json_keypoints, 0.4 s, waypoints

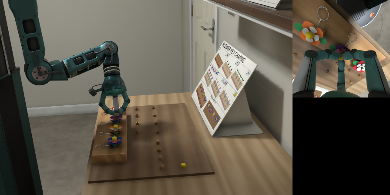R 323 90 73, 0 0 -100, -39 92 0, 10, tips 0 -13 135, 11 6 136, -12 7 136. Base. Camera 707 -1031 592, -21 91 -36, 98 21 -5
{"arm": {"points": [322.5, 90.3, 192.9, 328.3, 76.4, 73.0, 316.9, 103.6, 72.9], "thumb": [0.0, -13.4, 135.4], "index": [10.8, 6.2, 136.0], "middle": [-11.5, 6.7, 136.2]}, "base": [0.0, 0.0, 0.000]}

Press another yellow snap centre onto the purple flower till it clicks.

{"arm": {"points": [321.5, 90.3, 187.3, 325.4, 80.8, 67.3, 317.7, 99.3, 67.3], "thumb": [0.0, -8.7, 132.4], "index": [3.7, 2.2, 131.7], "middle": [-2.7, 0.8, 129.2]}}
